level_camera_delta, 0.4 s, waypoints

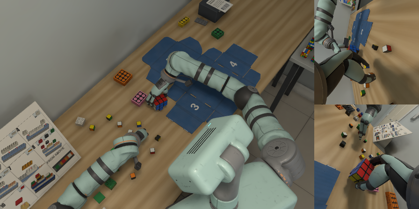R -7 1122 733, -3 100 -2, -84 -4 -54, 50, tips 13 8 105, 20 71 105, 5 70 105. L -90 1128 557, -31 91 27, -67 -1 -74, 18, tips 13 -18 104, 12 -61 106, 6 -37 62. Base. Camera 1185, -1 84 54, 100 1 0

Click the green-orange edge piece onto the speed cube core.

R491474467493543517485t503545484i498475495m499476493 L424497486465505463501t500500500i500500500m500500500 B500500500
